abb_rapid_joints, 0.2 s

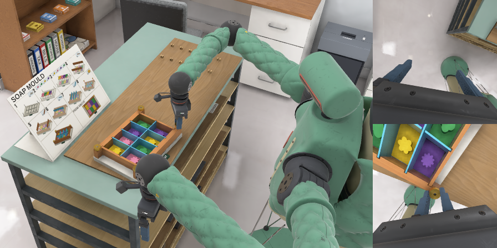R joints 92 40 -85 125 -86 95 -126, 592 -67 89, 0 0 -100, 52 -85 0, 25. L joints 24 116 -8 128 119 -89 30, 467 510 263, 0 0 -100, 0 -100 0, 110. Torso joints 513. Base. Camera 202 1159 1289, 20 -70 -68, -95 -32 5
T_ROB_R: MoveAbsJ [91.5,40.0,-84.5,125.2,-85.8,94.7,-125.9], vmax, fine, tool0;
T_ROB_R: g_MoveTo 25.0;
T_ROB_L: MoveAbsJ [23.7,115.6,-7.9,127.9,119.0,-88.7,30.5], vmax, fine, tool0;
T_ROB_L: g_MoveTo 110.0;
Set_torso [512.9];
Set_base [0.0,0.0,0.0];

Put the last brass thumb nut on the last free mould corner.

T_ROB_R: MoveAbsJ [92.2,40.0,-85.4,125.2,-85.5,94.1,-96.4], vmax, fine, tool0;
T_ROB_R: g_MoveTo 0.3;
T_ROB_L: MoveAbsJ [23.7,115.6,-8.1,128.0,118.9,-88.6,30.5], vmax, fine, tool0;
Set_torso [514.2];
Set_base [0.0,0.1,0.0];
